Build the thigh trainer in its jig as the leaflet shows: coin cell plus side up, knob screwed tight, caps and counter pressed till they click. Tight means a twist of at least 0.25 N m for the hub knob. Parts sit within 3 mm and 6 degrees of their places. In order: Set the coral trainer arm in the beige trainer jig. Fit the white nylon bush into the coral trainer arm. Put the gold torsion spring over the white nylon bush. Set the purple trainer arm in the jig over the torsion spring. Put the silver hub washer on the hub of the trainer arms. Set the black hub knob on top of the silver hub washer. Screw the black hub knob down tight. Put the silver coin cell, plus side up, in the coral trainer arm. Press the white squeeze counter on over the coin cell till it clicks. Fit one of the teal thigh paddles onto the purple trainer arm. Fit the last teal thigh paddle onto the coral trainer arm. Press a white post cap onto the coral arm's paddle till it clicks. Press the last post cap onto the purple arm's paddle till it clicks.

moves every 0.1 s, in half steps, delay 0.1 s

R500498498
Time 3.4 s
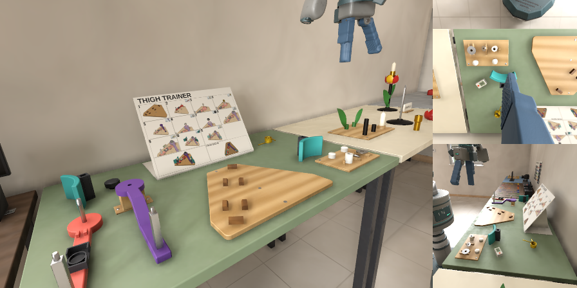C517 R594501422500600499404500473090e605397336

B502504500
B507513500
B514526500
B521538500
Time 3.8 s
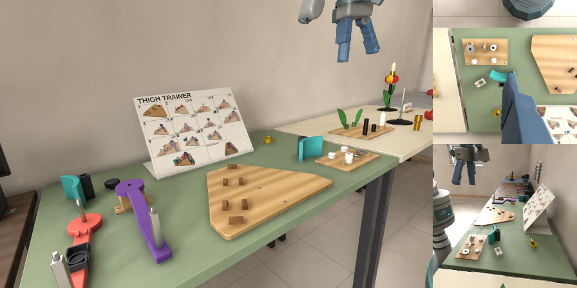C517 R591501422500600499404500473090e603397337

B526547500
B529552500
B529554500
B528552500
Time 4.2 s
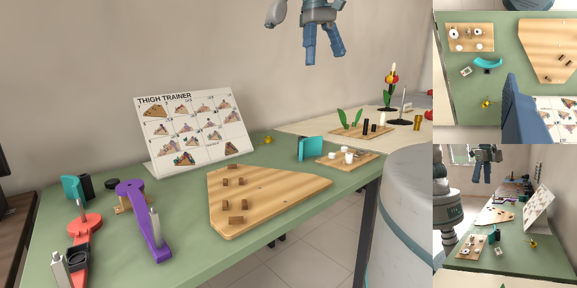C517 R568501428500600499404500473090e582397341

B525547500
B521538500
B514526500
B507512500
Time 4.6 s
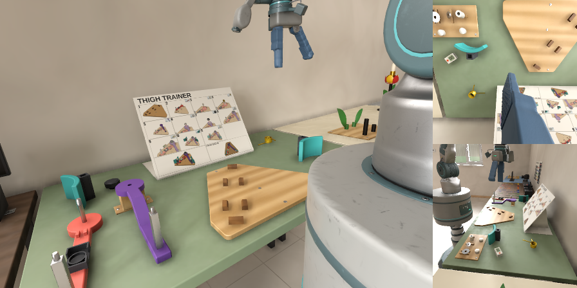C517 R547501432501600499404500473090e560397346

hold
hold
hold
hold
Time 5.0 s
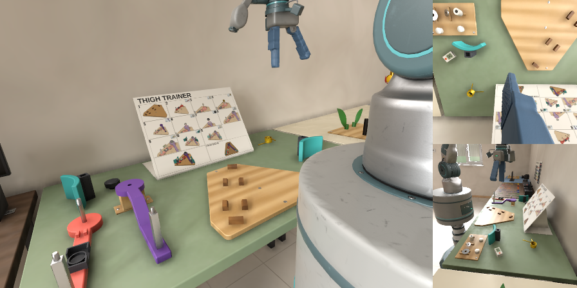C517 R547501432500600499404500473090e557397347

hold
hold
hold
R477498491506484499500
R448498484515464499464
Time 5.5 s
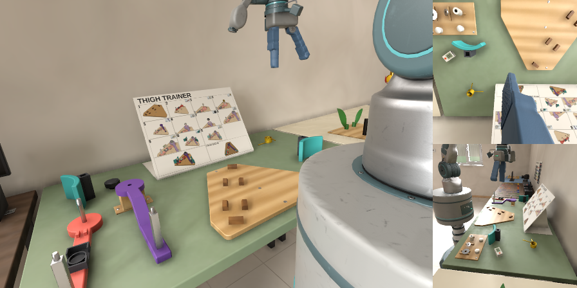C517 R546501432500600499404500473090e557397347

R416496471521442498500
R395496463525428497500
R382496456525420495500
R379496450524418494500
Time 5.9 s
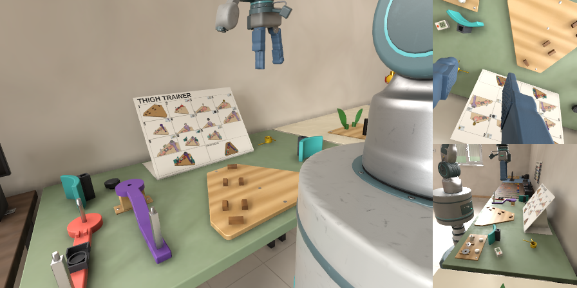C517 R531501428500599513421507440054e554394337

R381498444520420494500
R384498438518422493500
R386500435516424493500
R389500431516424491500
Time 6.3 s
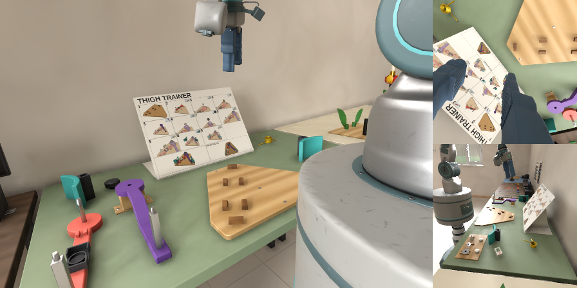C517 R506501416494596526467522408054e551392328

R392502426514424491500
R393502422512426490500
R398502417511426488500
R401504413511426486500
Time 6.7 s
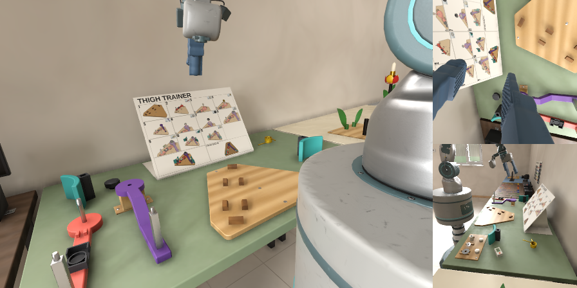C517 R484502401485594531521533408054e549391323

R404506410509426485500
R406508408509426485500
R411510405507426483500
R415514402508426481500
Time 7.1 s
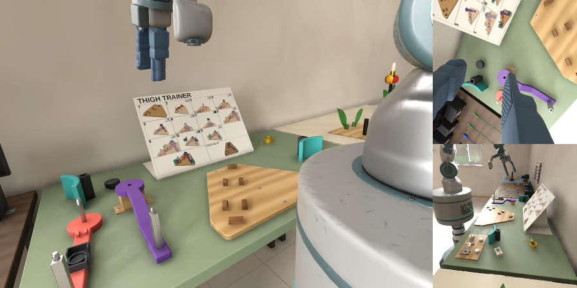C517 R463503383480594529569534436054e543392321

R420516399508426479500
R425520396507424477500
R429528394505424474500
R435538395505426473500
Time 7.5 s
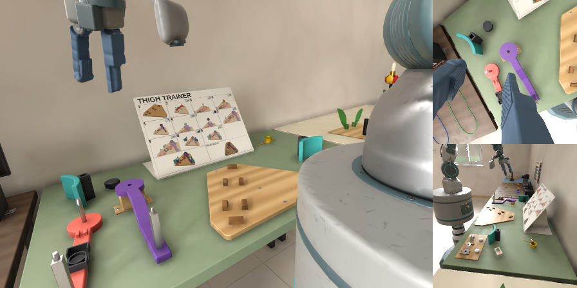C517 R446507362481595524596523484054e534394319

R444550403503430472500
R455560416503440476500
R474562446501460484500
R489554471500478492500
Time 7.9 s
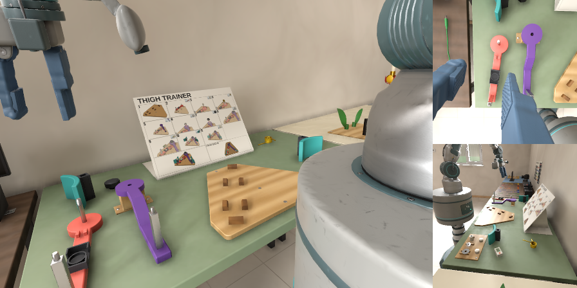C517 R434517342489597520594504533054e518400316

R498530491
R503510496
hold
hold
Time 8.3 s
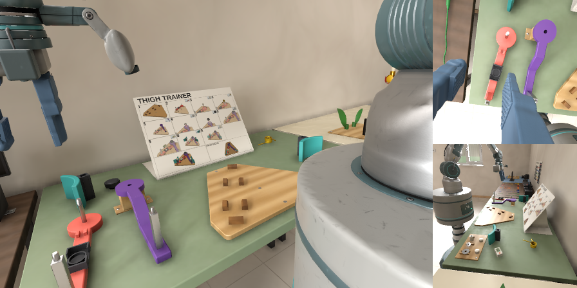C517 R432525339491598519591500542054e512403316

hold
hold
R502496498
hold
hold
R502496498
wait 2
R504500499
R504508499e496512499
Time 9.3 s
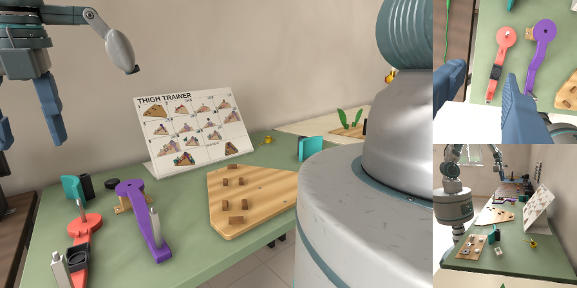C517 R432525339491598519591500542054e512403316

R502520498e496526499
R502532498e496540499
R502542498e496546501
R502550498e492550500
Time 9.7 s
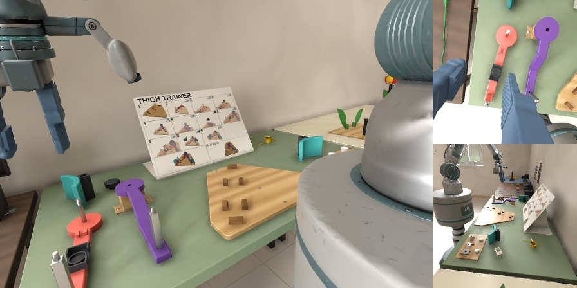C517 R432529339491598519591500542054e512407316

R502550498e492548500
R502544498e494546501
R504540499e496544501
R504536499e498542500
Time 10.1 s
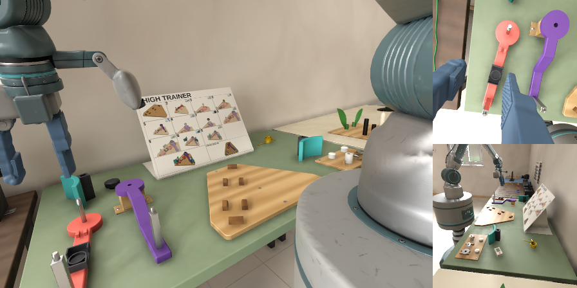C517 R432540339491598519591500542054e511417316

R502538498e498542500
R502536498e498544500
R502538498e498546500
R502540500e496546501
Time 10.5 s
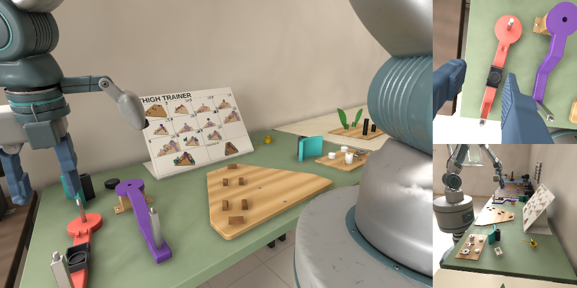C517 R432549339491598519591500542054e511425316

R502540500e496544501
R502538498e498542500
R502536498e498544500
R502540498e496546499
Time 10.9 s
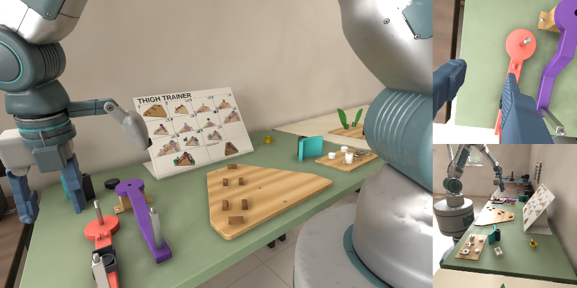C517 R432557339491598519591500542054e511434316

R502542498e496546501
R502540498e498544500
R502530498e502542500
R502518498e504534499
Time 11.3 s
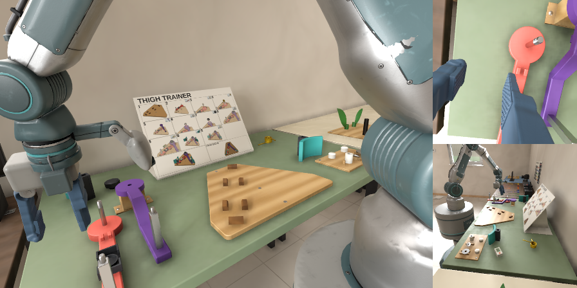C517 R432567339491598519591500542054e511443316

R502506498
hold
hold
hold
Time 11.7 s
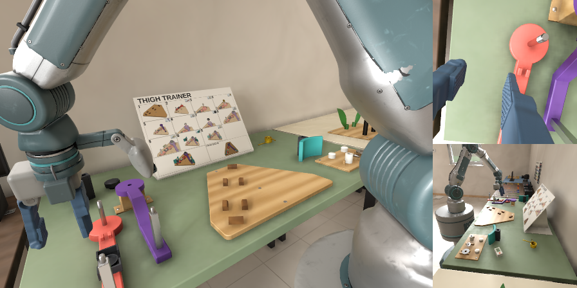C517 R432569339491598519591500542054e513447316

hold
R521494496500498500500
R544490492500494500500
R569488489500490500500
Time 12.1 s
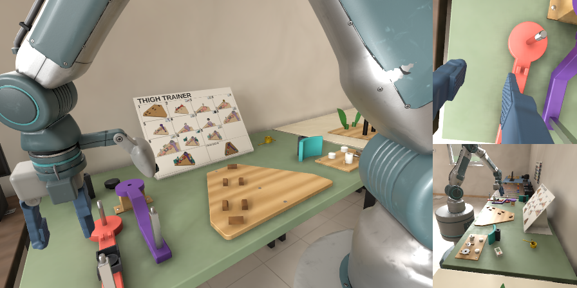C517 R435569338491598518590500543054e513447316

R582494490500490498500
R563506492500492498500
R536516495
R513514496
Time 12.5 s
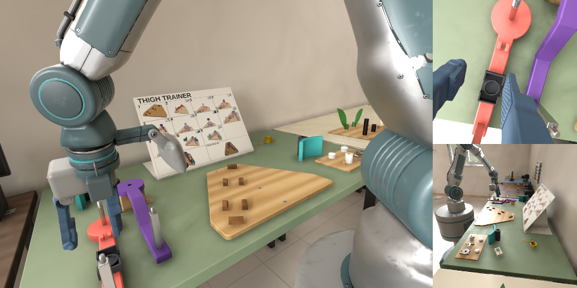C517 R448569337490598518587500549054e524442314

hold
hold
R506512501500500500492
R506528501
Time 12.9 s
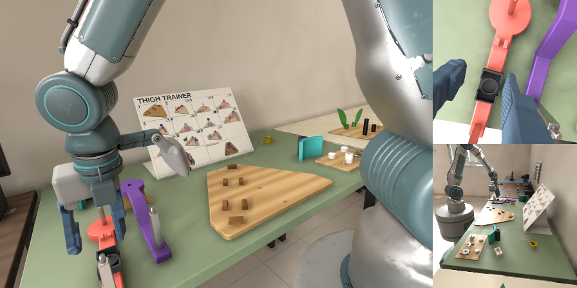C517 R449570336490598518587500549054e524442314

R506540501
R502538498
R502532498
R502522498502500502500
